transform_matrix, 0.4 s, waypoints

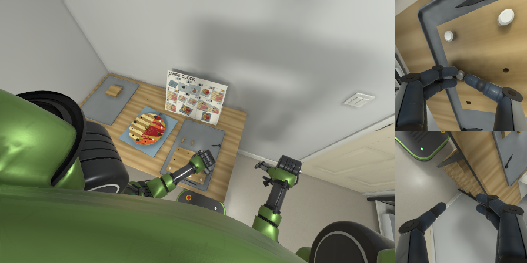R 384 -253 978, 24 35 -91, 52 74 42, 56, tips 0 -37 145, 12 36 147, -12 36 147. L 313 56 871, -10 -29 -95, 33 89 -31, 11, tips 0 14 129, 12 -14 131, -12 -14 131. Base. Camera 91 21 1828, 43 16 -89, 34 -94 0
right matrix: -0.820 0.519 0.241 0.384 0.572 0.742 0.350 -0.253 0.003 0.425 -0.905 0.978; gripper: 0.056; thumb: 0.000 -0.037 0.145; index: 0.012 0.036 0.147; middle: -0.012 0.036 0.147
left matrix: -0.939 0.328 -0.103 0.313 0.344 0.893 -0.288 0.056 -0.002 -0.306 -0.952 0.871; gripper: 0.011; thumb: 0.000 0.014 0.129; index: 0.012 -0.014 0.131; middle: -0.012 -0.014 0.131
base: 0.000 0.000 0.000

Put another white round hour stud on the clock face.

left matrix: -0.939 0.328 -0.104 0.312 0.345 0.893 -0.289 0.057 -0.002 -0.307 -0.952 0.870; gripper: 0.000; thumb: 0.000 0.006 0.130; index: 0.012 -0.006 0.131; middle: -0.012 -0.005 0.131
